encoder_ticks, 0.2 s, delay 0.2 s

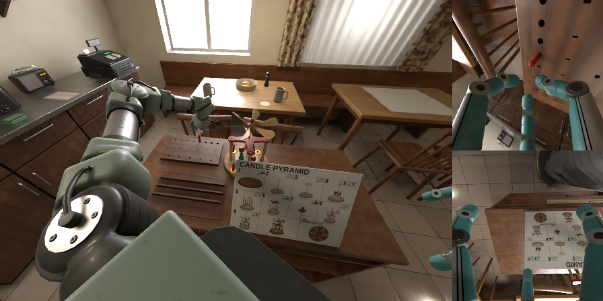R joints 105 45 -75 116 -120 137 114, 402 -204 391, 0 0 -100, 0 100 0, 142, tips 0 -82 147, 71 41 147, -71 41 147. L joints 101 64 -125 81 -138 74 -107, 540 623 164, 24 49 -83, -37 -75 -55, 28, tips 0 22 147, 19 -11 146, -19 -11 147. Torso joints 449. Base. Head 40 44. Camera 89 55 668, 55 46 -69, 64 -77 0
3244,2558,1195,3371,680,3610,3348,142,0,-82,147,71,41,147,-71,41,147,3200,2778,622,2969,473,2891,829,28,0,22,147,19,-11,146,-19,-11,147,449,0,0,2048,2502,2545

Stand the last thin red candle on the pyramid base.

3244,2558,1195,3371,681,3610,3348,142,0,-82,147,71,41,147,-71,41,147,3076,2757,648,2867,501,2748,856,28,0,22,147,19,-11,147,-19,-11,147,449,0,0,2048,2501,2545
